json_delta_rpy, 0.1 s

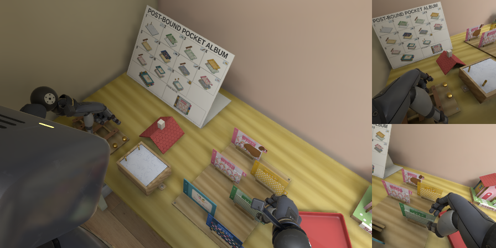R 440 -241 88, 12 40 -91, 96 -28 0, 19, tips 15 30 124, 24 64 125, 6 64 125, -10 40 66, -22 39 59. L 473 316 60, -11 -40 -91, -96 26 0, 66, tips 15 9 124, 15 -99 126, 6 -44 74, -10 -40 66, -21 -39 59. Base. Camera 61 -177 896, 54 26 -80, 45 -89 2

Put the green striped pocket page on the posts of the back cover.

{"right": {"grip": 0.16, "thumb": {"thumb_x": -0.1, "thumb_y": 5.3, "thumb_z": -0.1}, "index": {"index_x": 0.0, "index_y": -3.1, "index_z": 0.0}, "middle": {"middle_x": 0.0, "middle_y": -3.2, "middle_z": -0.1}}, "left": {"grip": 0.69}}
